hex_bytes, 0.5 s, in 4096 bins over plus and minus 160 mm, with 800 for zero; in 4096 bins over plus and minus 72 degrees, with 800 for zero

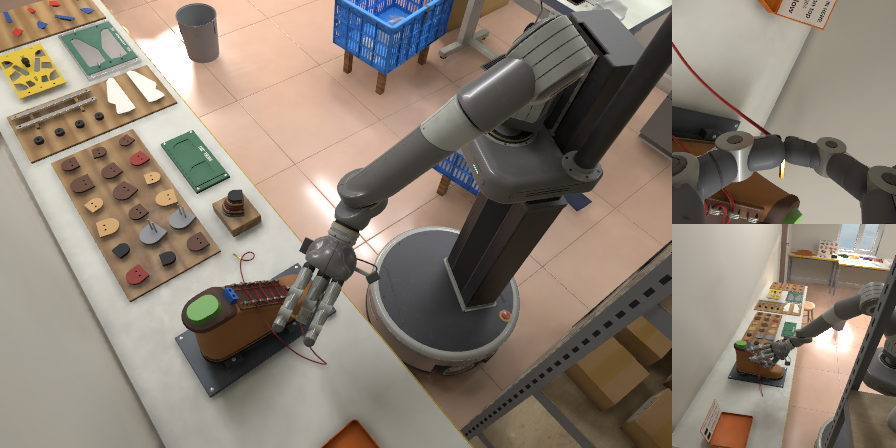R -20 906 392, -40 56 -72, -11 -81 -57, 0, tips 0 -11 158, 30 110 169, 0 8 161, -30 105 171. Base. Camera 1128, 4 82 57, 100 -5 0

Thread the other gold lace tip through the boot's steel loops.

3407698D089174AA30FFB800800800800800800800800800800800800800800800
